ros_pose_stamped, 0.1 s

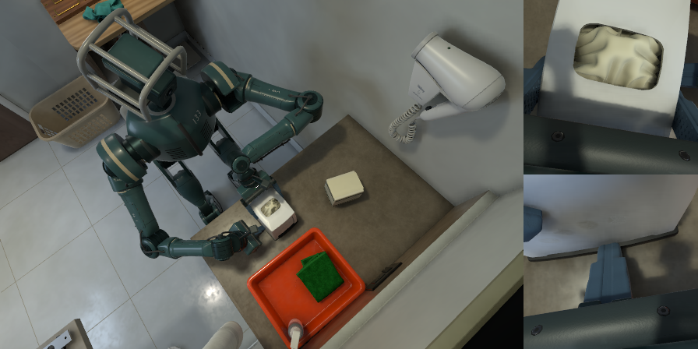R 481 -4 17, 0 64 -77, 100 1 1, 0. L 448 66 96, 59 -1 -81, -1 -100 0, 105. Base. Camera 701 -39 1047, -35 16 -92, 64 76 -11
right_pose: {position: {x: 0.4815, y: -0.0038, z: 0.0166}, orientation: {x: -0.660, y: -0.670, z: -0.242, w: 0.238}}
right_gripper: {position: 0.0000}
left_pose: {position: {x: 0.4481, y: 0.0661, z: 0.0958}, orientation: {x: 0.951, y: -0.003, z: 0.311, w: 0.003}}
left_gripper: {position: 0.1050}
base: {forward: 0.0000, left: 0.0000, turn_left: 0.000}

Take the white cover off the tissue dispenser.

right_pose: {position: {x: 0.4817, y: -0.0040, z: 0.0152}, orientation: {x: -0.661, y: -0.670, z: -0.241, w: 0.237}}
left_pose: {position: {x: 0.4480, y: 0.0661, z: 0.0997}, orientation: {x: 0.950, y: -0.005, z: 0.313, w: 0.001}}
left_gripper: {position: 0.0900}
base: {forward: -0.0001, left: 0.0000, turn_left: 0.000}
